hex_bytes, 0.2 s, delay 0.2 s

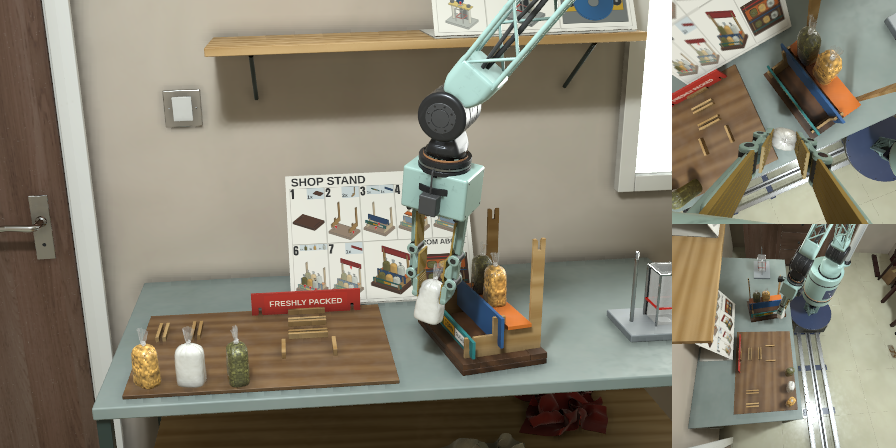R 161 578 1415, -6 98 17, 86 14 -50, 41. Base. Camera 743, -1 31 95, 100 3 0

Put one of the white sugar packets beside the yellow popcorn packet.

9178BC79B7778199C9C50800800800
